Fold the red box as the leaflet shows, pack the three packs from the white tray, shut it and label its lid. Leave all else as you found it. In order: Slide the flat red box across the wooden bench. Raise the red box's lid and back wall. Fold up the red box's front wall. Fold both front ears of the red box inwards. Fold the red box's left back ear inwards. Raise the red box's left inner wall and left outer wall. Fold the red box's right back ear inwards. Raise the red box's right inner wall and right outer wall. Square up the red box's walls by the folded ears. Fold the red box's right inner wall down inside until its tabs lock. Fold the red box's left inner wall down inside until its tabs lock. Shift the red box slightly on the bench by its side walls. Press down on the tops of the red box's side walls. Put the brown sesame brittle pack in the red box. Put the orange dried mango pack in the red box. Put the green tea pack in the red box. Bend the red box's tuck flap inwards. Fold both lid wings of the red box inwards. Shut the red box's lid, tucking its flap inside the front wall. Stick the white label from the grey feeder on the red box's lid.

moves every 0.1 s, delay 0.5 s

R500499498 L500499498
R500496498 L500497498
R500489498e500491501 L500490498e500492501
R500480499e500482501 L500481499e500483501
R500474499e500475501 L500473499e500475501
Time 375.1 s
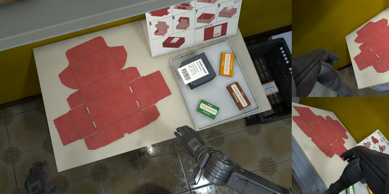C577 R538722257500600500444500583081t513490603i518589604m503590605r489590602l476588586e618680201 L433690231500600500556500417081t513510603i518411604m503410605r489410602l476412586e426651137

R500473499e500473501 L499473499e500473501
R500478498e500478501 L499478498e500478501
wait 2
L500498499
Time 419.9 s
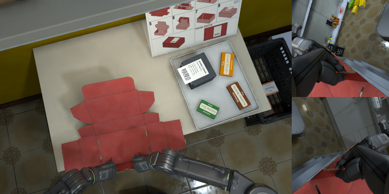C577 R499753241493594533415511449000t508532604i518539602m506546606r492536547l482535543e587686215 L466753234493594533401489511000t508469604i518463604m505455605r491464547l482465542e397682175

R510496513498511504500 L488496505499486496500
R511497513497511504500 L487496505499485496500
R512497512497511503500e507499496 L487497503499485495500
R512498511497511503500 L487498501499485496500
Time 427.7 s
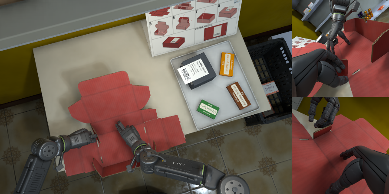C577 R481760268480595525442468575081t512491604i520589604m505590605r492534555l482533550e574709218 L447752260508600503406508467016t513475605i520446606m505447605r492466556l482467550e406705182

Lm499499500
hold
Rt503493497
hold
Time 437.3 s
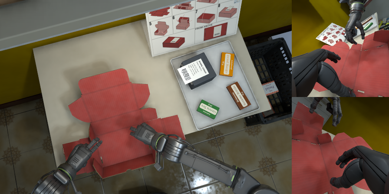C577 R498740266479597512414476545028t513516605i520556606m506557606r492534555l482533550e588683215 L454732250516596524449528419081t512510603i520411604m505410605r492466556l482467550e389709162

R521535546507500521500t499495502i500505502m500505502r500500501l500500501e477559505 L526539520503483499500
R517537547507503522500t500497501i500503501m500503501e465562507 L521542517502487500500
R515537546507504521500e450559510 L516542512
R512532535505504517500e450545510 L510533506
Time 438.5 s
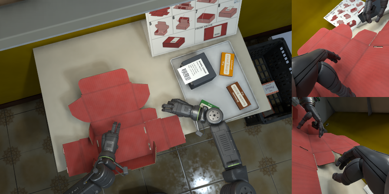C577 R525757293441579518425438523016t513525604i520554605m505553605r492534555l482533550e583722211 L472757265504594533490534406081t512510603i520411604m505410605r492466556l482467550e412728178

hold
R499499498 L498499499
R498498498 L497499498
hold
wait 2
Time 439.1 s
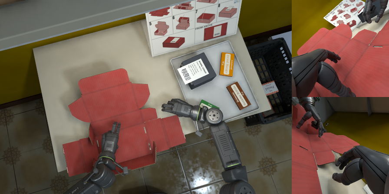C577 R525757293441579518425438524016t513525604i520554605m505553605r492534555l482533550e583722211 L472757265504594533490534406081t512510603i520411604m505410605r492466556l482467550e412728178

R500499498
hold
hold
hold
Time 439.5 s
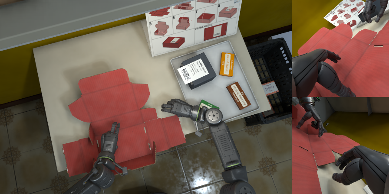C577 R525757293441579518425438524016t513525604i520554605m505553605r492534555l482533550e583722211 L472757265504594533490534406081t512510603i520411604m505410605r492466556l482467550e411728177

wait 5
R492504511501502499500 L500504499
R483509520502505498500 L500509499
R468512518 L499513499
R459511506501502499500 L499513499
R468506490499497500500 L499509499
R485500477499493501500 L500509498
R499497471498491500500 Lt501501500
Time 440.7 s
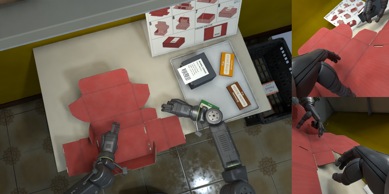C577 R524758295442579519425438524016t513525604i520554605m505553605r492534555l482533550e578722213 L472758265504594533490534406081t512510603i520411604m505410605r492466556l482467550e411728177

R503495467498489497500
R502491471498487492500
R500488476498485488500i501499500 L498508500t504501500
R497486481498484485500
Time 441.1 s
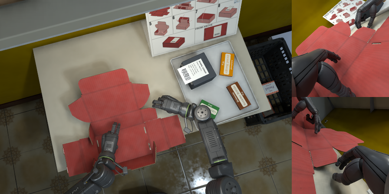C577 R514761296442579520425439524016t513525604i520554605m505553605r492534555l482533550e572723214 L472760265504594533490533406081t512509603i520411604m505410605r492466556l482467550e412729177

R494486484498484484500 Lt505501500m501500500
R491487485498485483500
R488488487499485482500 Lt505501500
R486489488500485482500
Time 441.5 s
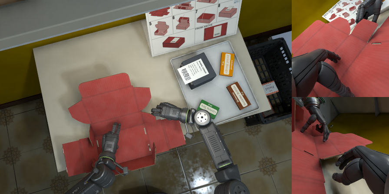C577 R514759287444582512420443516017t513525604i520554605m505553605r492534555l482533550e580722212 L472760265504595532489532406081t510510603i520411604m505410605r492466556l482467550e412729177

R485490489501486481500
R483491490501486481500e474476513 Lt505501500m499500501
R480493492502487481500e470476512
R476495493502489480500
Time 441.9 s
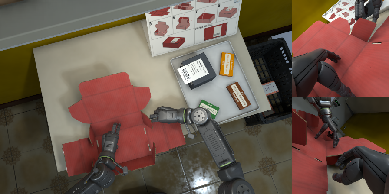C577 R513756282456590502410456504016t513525604i520553605m505553605r492534555l482533550e579717214 L472760265504595532489532406081t511510603i520411604m506410605r492466556l482467550e412729177

R471497495503491481500m500501500 Lt506501500
R469500498503494485500
R470503501 Lm500500499
R475506504502498495500
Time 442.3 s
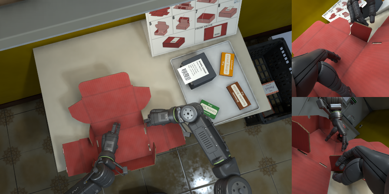C577 R510753278475597498404475489016t513525604i520553605m505553605r492534555l482533550e573710218 L472760265504595532489532406081t512510603i520411604m506410605r492466556l482467550e412729177

R481506505501499498500
R488505504m500502500
hold
hold
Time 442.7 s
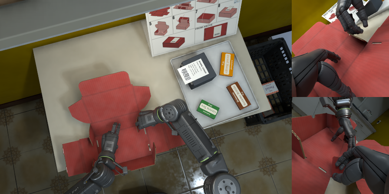C577 R502752276496600498403496478016t513525604i520553605m505553605r492534555l482533550e562704221 L472760265504595532489532406081t512510603i520411604m505410606r492466556l482467550e412729177

hold
R500500499
Lt506502499
hold
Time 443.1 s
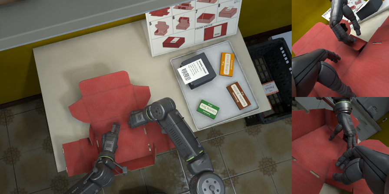C577 R495754278500600500403500476016t513525604i520553605m505553605r492534555l482533550e550703221 L471760265504595532489532406081t513510603i520411604m505410605r492466556l482467550e412729177

Rm500501501
hold
Lt505502500
R501501499
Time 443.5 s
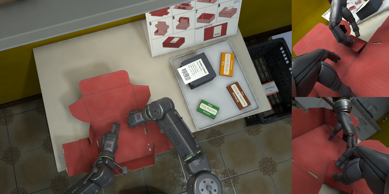C577 R494754278500600500403500476016t513525604i520553605m505554605r492534555l482533550e550703221 L472760265504595532489532406081t512510603i520411604m505410605r492466556l482467550e412729177

Lt506502500
Lt507502499
R501500500
hold
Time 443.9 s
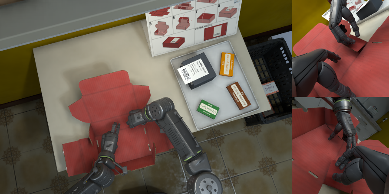C577 R494754278500600500403500476016t513525604i520553605m505554605r492534555l482533550e550703221 L471760265503595532489532406081t512510603i520411604m505410605r492466556l482467550e412729177

hold
hold
Lt507502500
R504498498500501500500t500496500i500505500m500505500
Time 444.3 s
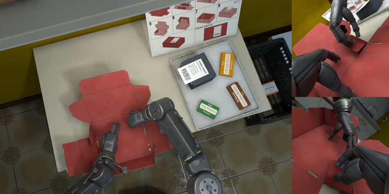C577 R494754278500600500403500476017t513525604i520553605m505554605r492534555l482533550e550704221 L471760265504595532489532406081t513511603i520411604m505410605r492466556l482467550e412729177

R515495495500501502500t500490500i500511500m500512500 Lt508502499
R527493493499503505500t500485500i500516500m500520499
R537494494498505511500m500519499 Lt507502499
R545496494497506516500m500514498e558511492 Lt508502499
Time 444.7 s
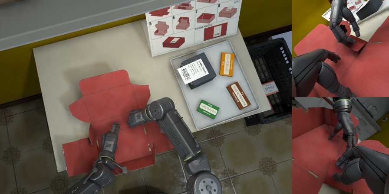C577 R495754278500600500403500476017t513525604i520553605m505554606r492534555l482533550e549704221 L471760265503595532489532406081t513511603i520411604m505410605r492466556l482467550e412729177

R553501490496506517500 Lt506502499
R560504485497506516500m500497500 Lt505502499
R564506479497505515500m500493501 Lt504501499
R564505476498505515500m500492501 Lt502501499
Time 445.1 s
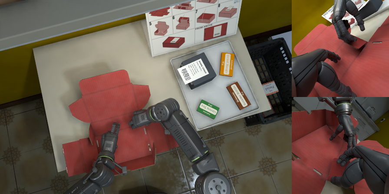C577 R501753277495600499402495479045t513512605i520568605m505572605r492534555l482533550e562705221 L471760265504595532489532406081t513511603i520411604m505410605r492466556l482467550e412729177

R557503478498505517500 Lt504501500
R549501482498506520500m500498501 Lt502501500
R542500486498507523500
R538499488498507524500e527513474 Lt505501500
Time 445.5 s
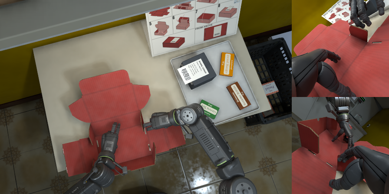C577 R518753273477597497404477486050t513509604i520570605m505574604r492534555l482533550e583710215 L472760265503595532489532406081t512511603i520411604m505410605r492466556l482467550e412729177

R535499489498507524500 Lt504501500
R531504490498507522500 Lt505501500
R523519494499505518500e500525487 Lt504501500
R511531496499502514500
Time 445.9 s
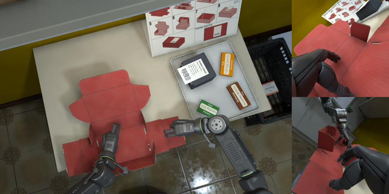C577 R535754267457590498410457492048t513509604i520570605m505570605r492534555l482533550e599715204 L472760265503595532489532406081t511510603i520411604m505410605r492466556l482467550e412729177

R497533496500501510500 Lt504501500
R486527495500500506500 Lt505501500
R481516494500500503500
R482507494e494512497
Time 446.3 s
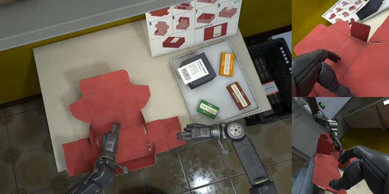C577 R544754264438579500421438499048t513509604i520570605m505570606r492534555l482533550e605718198 L472760265503595532489532406081t511510603i520411604m505410605r492466556l482467550e412729177

R488502496 Lt504501500
R493500498
Lt505501500
hold
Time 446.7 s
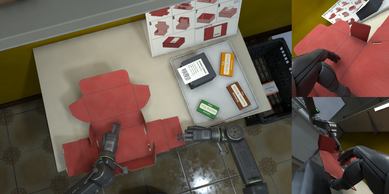C577 R542764263430571500429430500048t513509604i520570605m505570606r492534555l482533550e601727197 L472760265503595532489532406081t511511603i520411604m505410605r492466556l482467550e412729177

Lt506501500
hold
hold
Lt504500499
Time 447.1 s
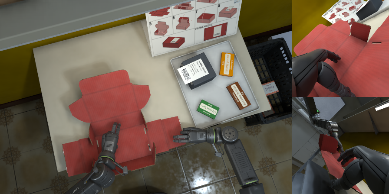C577 R539764262429571500429429500048t513509604i520570605m505570606r492534555l482533550e600729196 L472760265504595532489532406081t512511603i520411604m505410605r492466556l482467550e412729177

R499499500
Lt505500500
Lt504500500
hold
R499500500
Lt503500500
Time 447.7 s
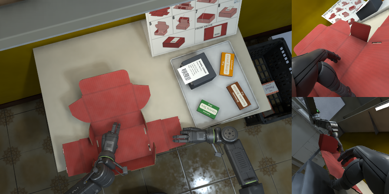C577 R539764262429571500429429500048t513509604i520570605m505570606r492534555l482533550e600729196 L472761265504595532489532406081t512510602i520411604m505410605r492466556l482467550e412729177

R499499500 Lt502500500
R498491498500501500500 Lt505500500
R496479496 Lt504500500
R492464495500501498500e515491492 Lt503500500
R486452494500501496500 Lt505500500
R477446493500501492500 Lt505500501
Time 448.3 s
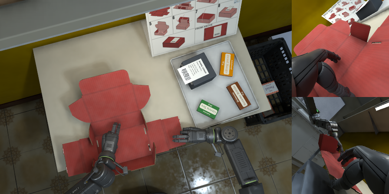C577 R539764262429571500429429500048t513509604i520570605m505570606r492534555l482533550e600729196 L472761265503595532489532406081t511510602i520411604m505410605r492466556l482467550e412729177

R468445492500500488500
R459449490500500485500 Lt501499500
R452455488499500482500t500502500 Lt503499500
R446463487499500481500e489472523 Lt505499500
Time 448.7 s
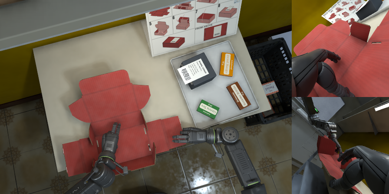C577 R538757261430572501428430501049t512508604i520570605m505570606r492534555l482533550e604726194 L472761265503595532489532406081t511511602i520411604m505410605r492466556l482467550e412729177

R441470486500500481500e481473528 Lt501499500
R440479485500500482500t501503500e475476530 Lt504499500
R441487485500500484500
R448495487500501487500 Lt503499501
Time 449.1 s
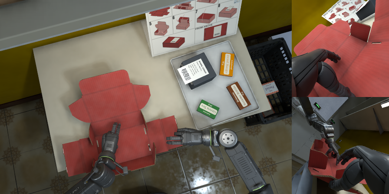C577 R528741259441581501419441501050t512507604i520570605m505570606r492534555l482533550e607718197 L472760265503595532489532406081t511511602i520411604m505410605r492466556l482467550e412729177

R456499489500501490500t501503500 Lt504500501
R471501492500500493500 Lt505500501
R484501495500500497500 Lt504499500
R501499500500500501500 Lt504499500
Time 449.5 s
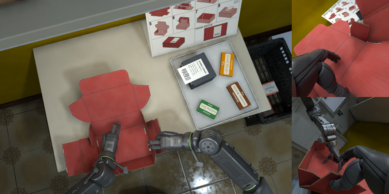C577 R510732254460592500408460501049t512508604i520570605m505570606r492534555l482533550e600710206 L472761265503595532489532406081t511510602i520411604m505410605r492466556l482467550e412729177

R515498503500500504500 Lt504499500
R529497507500500507500
R540498509501500509500t501502501 Lt502499500
R548502512501500511500t501501501e528509477 Lt500499500
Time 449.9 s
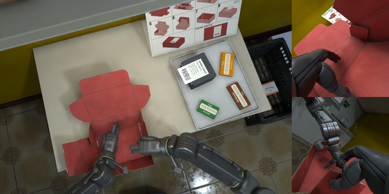C577 R498731251470596500405470502048t512509604i520570605m505570606r492534555l482533550e592708211 L472760265503595532489532406081t511511603i520411604m505410605r492466556l482467550e412729177

R553506513501500513500e528510475 Lt503499501
R555509513500500514500t501500500 Lt505500501
R555510513500500515500t500499500 Lt505500501
R552502513500500513500t499499499 Lt503499500
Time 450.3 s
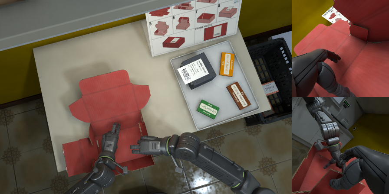C577 R502731252466594500406466502047t513510604i520570605m505570606r492534555l482533550e597709208 L472761265503595532489532406081t511510602i520411604m505410605r492466556l482467550e412729177

R549491512500500510500t499499499 Lt505500500
R535488509500500506500 Lt504499500
R520491504500500503500t500499500
Lt503499501
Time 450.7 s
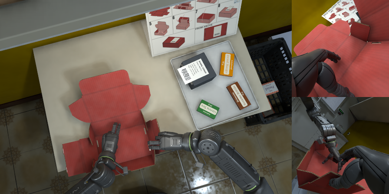C577 R519732256453588501412453502047t513511605i520570605m505570606r492534555l482533550e606713200 L472761265503595532489532406081t511510602i520411604m505410605r492466556l482467550e412729177

Lt504499500
Lt504499500
Lt504500500
Lt501499501
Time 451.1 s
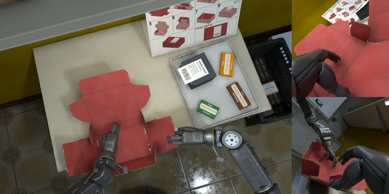C577 R534730260443582501418443502048t513510604i520570605m505570606r492534555l482533550e609714196 L472761265503595532489532406081t511510602i520411604m505410605r492466556l482467550e412729177

R498500500t500503500i500496500m500496500 L499503499t503493502i500507501m500504500
R496500500502500498500t500505500i500495500m500495500 L499488498502501500500t502487502i500513501m500510500
R493501500503501496500t500505500i500495500m500495500 L498472497502504501500t502485502i500515501m500513500
R490500499504501493500t500505500i500495500m500494500 L496460494501510503500t501487501i500513500m500513500
R489500497505501492500t500504500i500495500 L494458490500516505500t500491500i500512500m500512500e479468501
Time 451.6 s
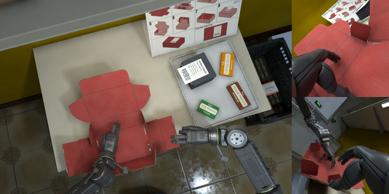C577 R535730260443582501418443502048t513509604i520570605m505570606r492534555l482533550e610713196 L472761265503595532489532406081t511510602i520411604m505410605r492466556l482467550e412729177

R487501496506501490500t500504500 L492463487499520507500t500492500i500512500m500512500
R486502496506501490500t500505499i499498500m500497499 L491470488499522508500t500489500i500505500m500512500
R486502496506501490500t501514497i499493499m500493498r500500498l500500498 L491474488498523508500t500495500i500505500m500505500
R486502496506502490500t500502500i500498500m500498500r499500500l501500500 L490477488498523508500t500496500m500505500
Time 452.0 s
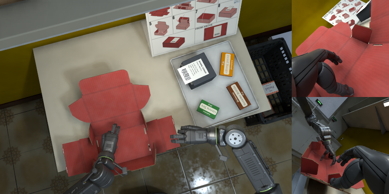C577 R533730261446584503416446501038t513514605i520564605m505564606r492534555l482533550e609713196 L471754264503595532485532407059t513496604i520427605m505423605r492466556l482467550e410726177

R486502494507502490500t500497501i500501501m500502501r500500501e499491504 L490477488497523508500t500497500
R486503492507501490500i500504501m500504501r500500501l500500501 L489479489497523509500t500496500
R485503490507501490500i500502500 L488482491497522509500t501491499i500505499m500504499r500500499
R485503487506501490500 L485485493498522508500t500498500i500501500m500501500r500499500
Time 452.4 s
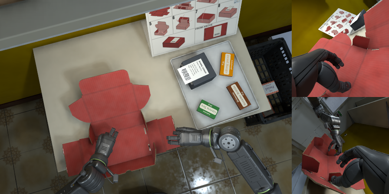C577 R529731260455589509411455499026t513521604i520560605m505559605r492534555l482533550e609711197 L469744261502595531462529412037t513486604i520437605m505436605r492466556l482467550e403716177

R484503484506501490500 L483489496498522508500t500493499i500504500m500504500r500500499
R484504481506501490500 L481493499498523508500t499503501i500498501m500499501r500500501
R484505479506501490500 L478497501498523508500i500498500
R484505478506501490500 L477499503498523508500
